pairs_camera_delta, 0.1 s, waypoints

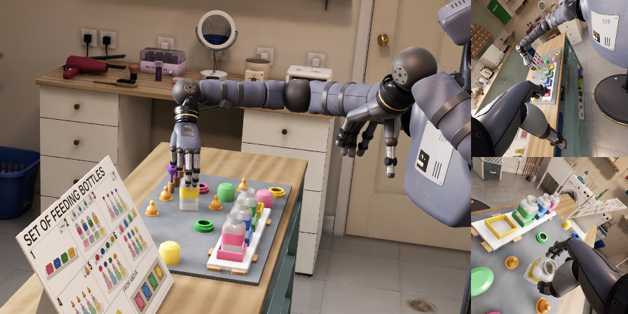R -115 51 2004, -7 94 32, 10 33 -94, 54, tips 15 12 124, 24 81 125, 7 81 125, -10 40 66, -21 39 59. L 253 7 1438, -8 95 32, 36 32 -88, 96, tips 15 12 123, 21 -106 124, 4 -106 125, -13 -107 122, -28 -104 102. Camera 784, 7 -95 -32

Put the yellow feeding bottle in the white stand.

R: position x=-2 y=+16 z=+5 rotation rx=+0.0 ry=+0.0 rz=+0.1 grip=-8 thumb thumb_x=+0 thumb_y=+4 thumb_z=+0 index index_x=+0 index_y=-5 index_z=+0 middle middle_x=+0 middle_y=-5 middle_z=+0 ring ring_x=+0 ring_y=+0 ring_z=+0 little little_x=+1 little_y=+0 little_z=-1 | L: position x=+0 y=+0 z=-1 rotation rx=-0.1 ry=-0.4 rz=-0.3
